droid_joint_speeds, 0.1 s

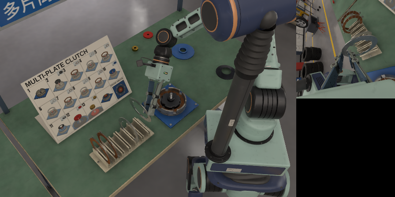R joints -1 50 67 118 -1 50 -58, 96 383 184, -69 18 -70, 66 56 -50, 20. Torso joints 350. Base. Camera -616 339 1130, 63 4 -78, 7 -100 0

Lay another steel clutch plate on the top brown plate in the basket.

[-0.24, -0.57, -0.09, -0.24, -0.11, 0.54, 0.46, 0.93, 0.000, 0.000, 0.000, 0.00]
